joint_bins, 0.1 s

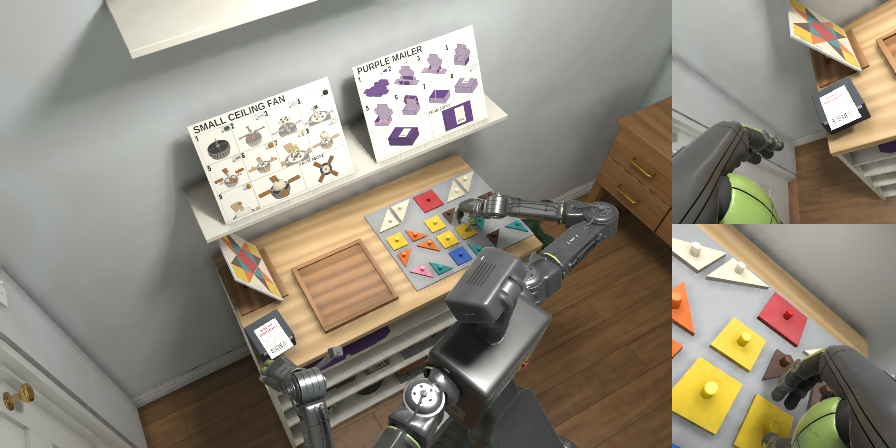R joints 72 101 -86 123 55 -52 56, 373 -464 880, 0 0 -100, 94 -34 0, 29, tips 15 25 124, 23 69 126, 6 69 125, -10 40 66, -22 39 59. L joints 85 100 -41 125 100 -92 28, 308 398 1125, -1 -1 -100, -100 0 1, 96, tips 15 12 123, 21 -106 124, 4 -106 125, -13 -107 122, -28 -104 102. Torso joints 373. Base. Camera -173 638 2400, 46 -41 -79, -72 -70 -5

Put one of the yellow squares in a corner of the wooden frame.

128 128 128 128 128 129 128 78 128 128 128 128 128 128 128 128 128 128 128 128 128 128 128 128 128 128 128 128 128 128 255 128 128 128 128 128 128 128 128 128 128 128 128 128 128 128 128 128 128 128
